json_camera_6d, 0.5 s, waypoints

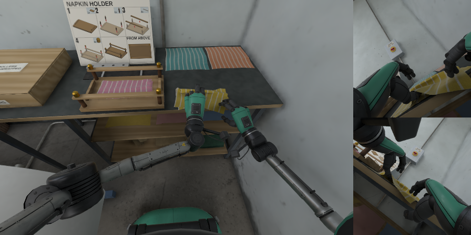R 207 -29 625, -33 -31 89, -20 -90 -38, 50, tips 15 14 125, 24 80 126, 6 80 125, -10 40 66, -22 39 59. L 92 -88 605, 7 -38 92, -4 92 38, 40, tips 15 -20 125, 24 -74 125, 6 -74 125, -10 -40 66, -22 -40 60. Base. Head -4 44. Camera 468, 1 -61 -79
{"right": {"position": [0.207, -0.029, 0.625], "rotation": [-0.921, 0.309, -0.237, -0.204, -0.900, -0.384], "gripper": 0.050, "thumb": [0.015, 0.014, 0.125], "index": [0.024, 0.080, 0.126], "middle": [0.006, 0.080, 0.125], "ring": [-0.010, 0.040, 0.066], "little": [-0.022, 0.039, 0.059]}, "left": {"position": [0.092, -0.088, 0.605], "rotation": [0.997, 0.063, -0.054, -0.038, 0.924, 0.381], "gripper": 0.040, "thumb": [0.015, -0.020, 0.125], "index": [0.024, -0.074, 0.125], "middle": [0.006, -0.074, 0.125], "ring": [-0.010, -0.040, 0.066], "little": [-0.022, -0.040, 0.060]}, "base": [0.000, 0.000, 0.000], "head": [-0.070, 0.768]}

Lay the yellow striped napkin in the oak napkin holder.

{"right": {"position": [0.205, -0.029, 0.629], "rotation": [-0.921, 0.309, -0.237, -0.204, -0.901, -0.384], "gripper": 0.050, "thumb": [0.015, 0.015, 0.124], "index": [0.024, 0.080, 0.125], "middle": [0.006, 0.080, 0.125], "ring": [-0.010, 0.040, 0.066], "little": [-0.021, 0.040, 0.059]}, "left": {"position": [0.091, -0.088, 0.605], "rotation": [0.996, 0.063, -0.054, -0.038, 0.924, 0.381], "gripper": 0.040, "thumb": [0.015, -0.019, 0.125], "index": [0.024, -0.074, 0.125], "middle": [0.006, -0.074, 0.125], "ring": [-0.010, -0.041, 0.066], "little": [-0.021, -0.040, 0.060]}, "base": [0.000, 0.000, 0.000], "head": [-0.069, 0.768]}
